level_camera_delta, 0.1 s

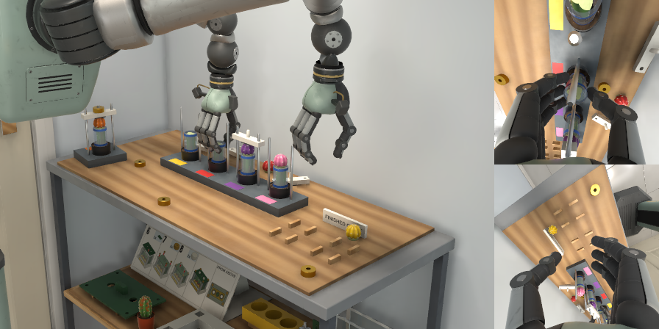R 155 520 1418, -3 100 -1, -95 -3 -33, 47, tips 0 -33 145, 23 31 147, 0 32 147, -23 31 147. L -67 638 1793, -4 100 -5, 73 7 68, 31, tips 0 24 144, 23 -20 146, 0 -25 147, -23 -20 146. Base. Camera 1578, 0 36 93, 100 -1 0

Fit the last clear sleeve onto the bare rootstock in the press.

R500500500500500500499t500500500i500500500m500500500r500500500 L500500500500500500502t500501500i500500500m500499500r500500500 B500500500
